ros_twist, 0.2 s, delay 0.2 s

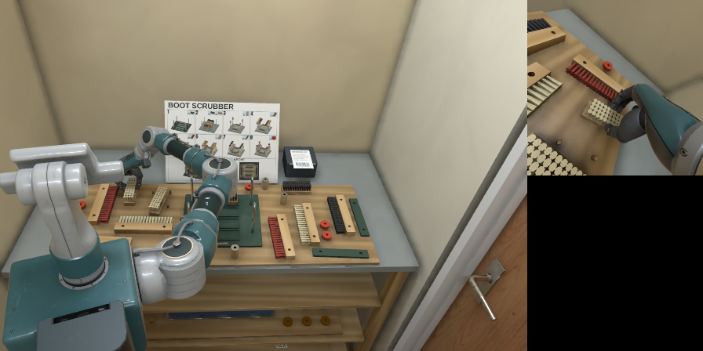R 663 -103 56, 0 0 -100, 29 96 0, 28, tips 15 25 124, 24 67 125, 6 68 125, -10 40 65, -21 39 59. Base. Camera -437 -106 996, 70 -32 -64, -36 -93 7

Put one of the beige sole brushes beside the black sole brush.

twist: {linear: {x: 0.000, y: 0.002, z: 0.052}, angular: {x: 0.00, y: 0.00, z: 0.00}}
gripper: {position: 0.012}
thumb: {thumb_x: -0.001, thumb_y: -0.004, thumb_z: 0.007}
index: {index_x: -0.004, index_y: -0.006, index_z: 0.000}
middle: {middle_x: -0.002, middle_y: -0.008, middle_z: -0.001}
ring: {ring_x: 0.000, ring_y: 0.000, ring_z: -0.006}
little: {little_x: 0.000, little_y: 0.000, little_z: -0.006}
cmd_vel: {linear: {x: 0.000, y: 0.000}, angular: {z: 0.00}}
